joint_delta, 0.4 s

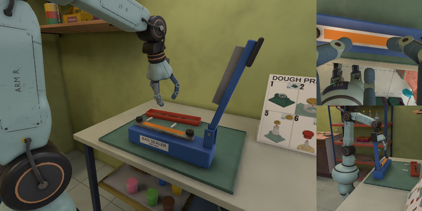R joints 33 -7 109 4 56 96, 363 -223 235, 25 -15 -96, -65 -76 -4, 54, tips 0 -35 146, 30 18 146, -30 18 147. Torso joints 298. Base. Camera -266 -315 423, 93 17 -33, 18 -98 1

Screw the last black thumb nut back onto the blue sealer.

R494490500506499489501t500500500i500500500m500500500 B500500500
